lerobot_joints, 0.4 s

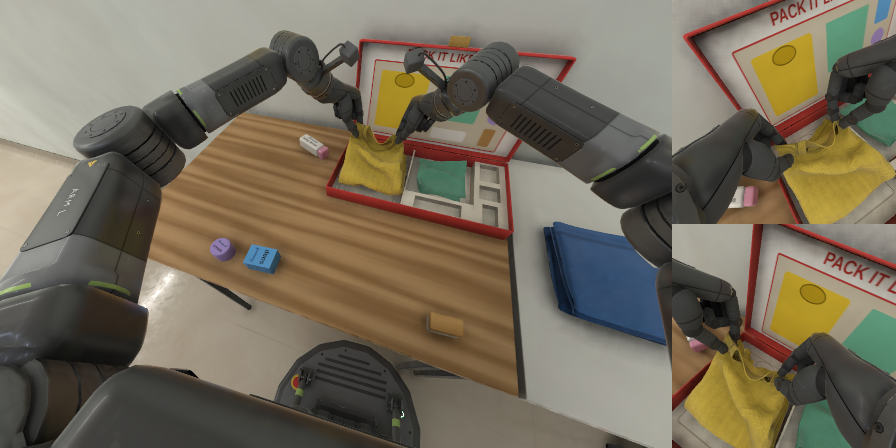R joints 96 23 -79 77 69 -61 61, 650 -4 107, -7 38 -92, 100 7 -4, 0, tips 15 41 123, 17 55 124, 7 46 63, -10 43 56, -22 42 51. L joints 97 33 -80 72 90 -58 30, 660 102 107, -15 -35 -92, -96 27 6, 0, tips 15 -40 123, 17 -54 124, 7 -45 63, -10 -43 56, -22 -42 51. Torso joints 185. Base. Camera 149 20 455, 53 16 -83, 24 -97 -4
{"right_j1.pos": 95.9, "right_j2.pos": 22.7, "right_j3.pos": -79.0, "right_j4.pos": 77.4, "right_j5.pos": 69.3, "right_j6.pos": -61.3, "right_j7.pos": 60.8, "right_grip.pos": 0, "right_thumb_x.pos": 15.4, "right_thumb_y.pos": 41.4, "right_thumb_z.pos": 122.7, "right_index_x.pos": 16.6, "right_index_y.pos": 54.6, "right_index_z.pos": 123.9, "right_middle_x.pos": 6.5, "right_middle_y.pos": 45.5, "right_middle_z.pos": 62.5, "right_ring_x.pos": -9.8, "right_ring_y.pos": 42.9, "right_ring_z.pos": 56.1, "right_little_x.pos": -22.3, "right_little_y.pos": 42.2, "right_little_z.pos": 50.6, "left_j1.pos": 97.0, "left_j2.pos": 32.6, "left_j3.pos": -80.0, "left_j4.pos": 71.6, "left_j5.pos": 89.6, "left_j6.pos": -58.3, "left_j7.pos": 30.2, "left_grip.pos": 0, "left_thumb_x.pos": 15.0, "left_thumb_y.pos": -40.1, "left_thumb_z.pos": 123.2, "left_index_x.pos": 16.6, "left_index_y.pos": -54.1, "left_index_z.pos": 124.3, "left_middle_x.pos": 6.6, "left_middle_y.pos": -45.2, "left_middle_z.pos": 62.8, "left_ring_x.pos": -10.5, "left_ring_y.pos": -43.2, "left_ring_z.pos": 55.7, "left_little_x.pos": -22.1, "left_little_y.pos": -42.0, "left_little_z.pos": 51.1, "t1.pos": 185.2, "forward.pos": 0.0, "left.pos": 0.0, "turn_left.pos": 0.0}

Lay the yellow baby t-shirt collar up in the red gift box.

{"right_j1.pos": 95.2, "right_j2.pos": 22.6, "right_j3.pos": -79.3, "right_j4.pos": 77.1, "right_j5.pos": 67.5, "right_j6.pos": -59.3, "right_j7.pos": 59.9, "right_grip.pos": 0, "right_thumb_x.pos": 18.7, "right_thumb_y.pos": 66.8, "right_thumb_z.pos": 110.0, "right_index_x.pos": 21.4, "right_index_y.pos": 30.0, "right_index_z.pos": 111.0, "right_middle_x.pos": 6.5, "right_middle_y.pos": 45.5, "right_middle_z.pos": 62.4, "right_ring_x.pos": -9.9, "right_ring_y.pos": 42.6, "right_ring_z.pos": 56.4, "right_little_x.pos": -22.1, "right_little_y.pos": 42.3, "right_little_z.pos": 50.5, "left_j1.pos": 96.0, "left_j2.pos": 32.6, "left_j3.pos": -79.9, "left_j4.pos": 71.7, "left_j5.pos": 88.2, "left_j6.pos": -55.9, "left_j7.pos": 29.3, "left_grip.pos": 0, "left_thumb_x.pos": 18.6, "left_thumb_y.pos": -66.7, "left_thumb_z.pos": 110.3, "left_index_x.pos": 21.7, "left_index_y.pos": -28.3, "left_index_z.pos": 110.4, "left_middle_x.pos": 6.6, "left_middle_y.pos": -45.2, "left_middle_z.pos": 62.7, "left_ring_x.pos": -10.7, "left_ring_y.pos": -43.6, "left_ring_z.pos": 55.5, "left_little_x.pos": -21.5, "left_little_y.pos": -41.4, "left_little_z.pos": 51.8, "t1.pos": 185.1, "forward.pos": 0.0, "left.pos": 0.0, "turn_left.pos": 0.0}
